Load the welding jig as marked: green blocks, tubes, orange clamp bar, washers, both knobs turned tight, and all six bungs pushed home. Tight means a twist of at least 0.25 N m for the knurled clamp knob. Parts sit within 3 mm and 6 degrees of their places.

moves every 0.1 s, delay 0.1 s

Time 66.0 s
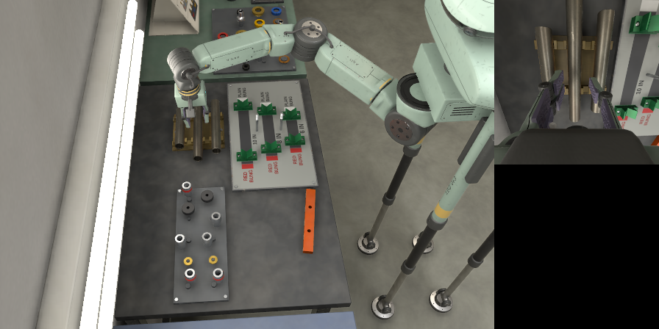C553 R456771500505599514600495506044e538716524

hold
hold
hold
R500501500
hold
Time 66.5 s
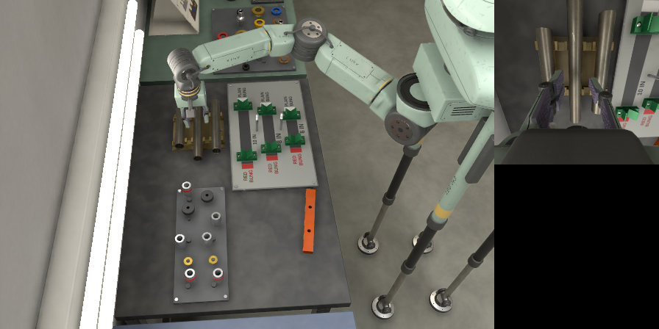C553 R456772501504599514600495506044e538716524

R499501500
hold
hold
hold
R500510500
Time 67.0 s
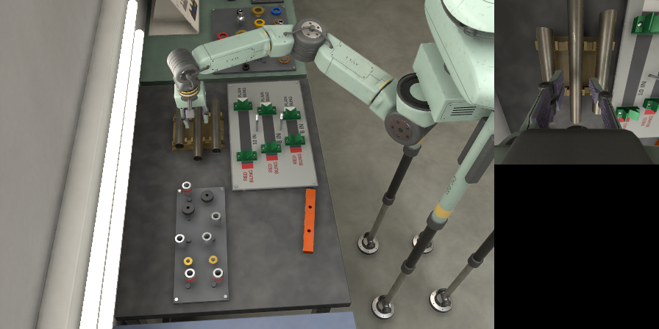C553 R456772501504599514600495506044e538717524

R500520499
R500527500500500499500
R500524500500500499460
R501517500500500500460
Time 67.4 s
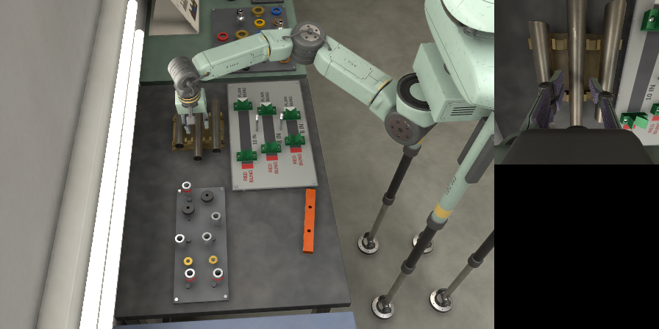C553 R456780501505599514600494506044e538720525

R500506499500500500460
R500501500500500500463
hold
hold
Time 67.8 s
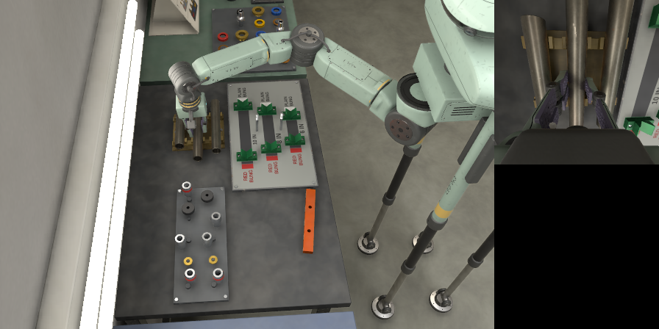C553 R456783500505599514600494506028e537722525

hold
hold
R500494500
R501486500
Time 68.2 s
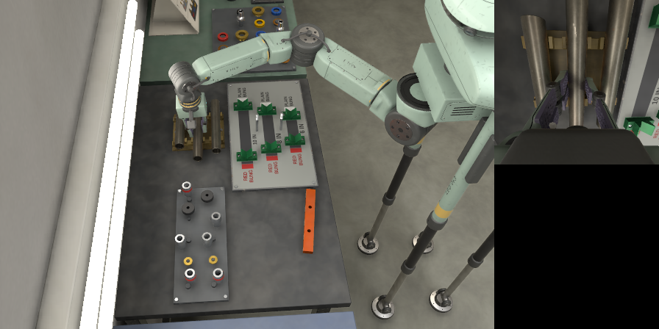C553 R456783500505599514600494506028e537722525

R503474500
R508466500
R522466498
R536473498
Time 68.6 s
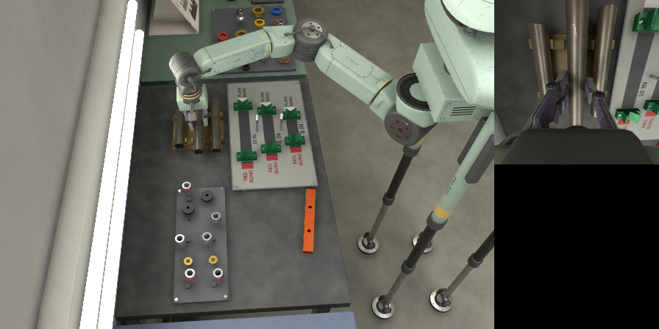C553 R460772500505599514600495506028e541716526

R547478498
R550482498
R553485497
R551488498
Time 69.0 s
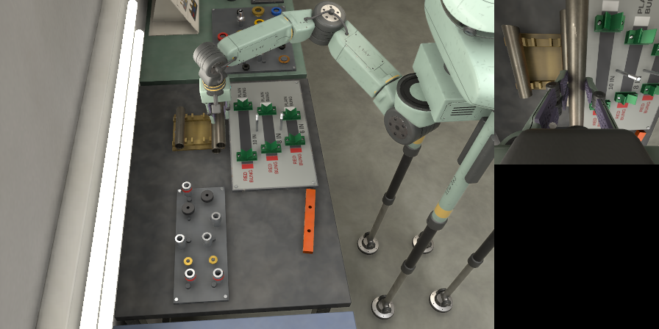C553 R480765499504599514600495506028e555709537

R541492498
R528494499
R514497499
hold
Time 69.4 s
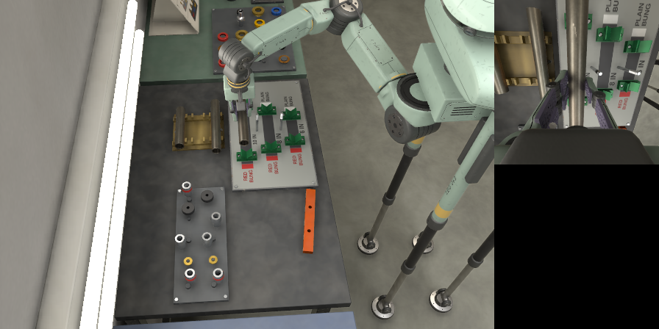C553 R492762499504599514600495506028e564707542

hold
hold
R501505500
R501514500501500500500
